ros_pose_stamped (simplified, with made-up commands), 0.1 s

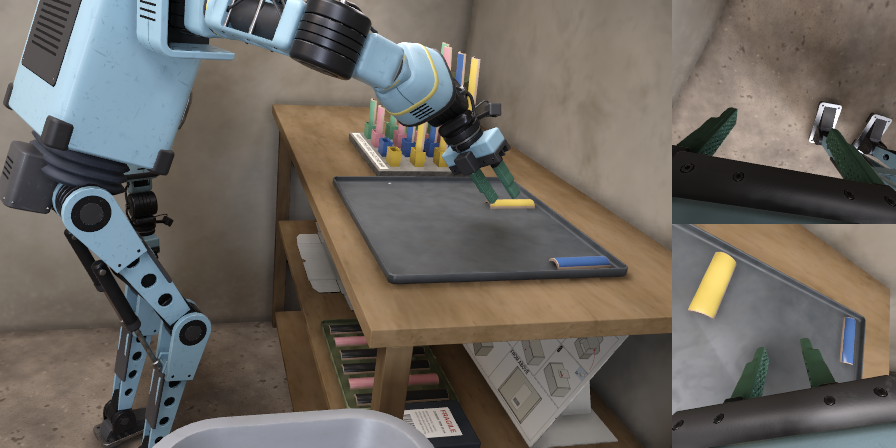R 470 -641 894, 48 -43 -77, 3 -87 50, 41. L 143 322 378, 1 0 -100, 1 -100 0, 110. Base. Camera -475 -1332 1287, 58 72 -39, 80 -60 7
right_pose: {position: {x: 0.4701, y: -0.6410, z: 0.8942}, orientation: {x: 0.938, y: 0.076, z: 0.234, w: 0.246}}
right_gripper: {position: 0.0407}
left_pose: {position: {x: 0.1426, y: 0.3216, z: 0.3782}, orientation: {x: 1.000, y: 0.004, z: 0.003, w: 0.001}}
left_gripper: {position: 0.1100}
base: {forward: 0.0000, left: 0.0000, turn_left: 0.000}

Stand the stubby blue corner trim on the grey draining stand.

right_pose: {position: {x: 0.4652, y: -0.6987, z: 0.8896}, orientation: {x: 0.949, y: -0.031, z: 0.261, w: 0.177}}
base: {forward: 0.0000, left: -0.0001, turn_left: 0.000}
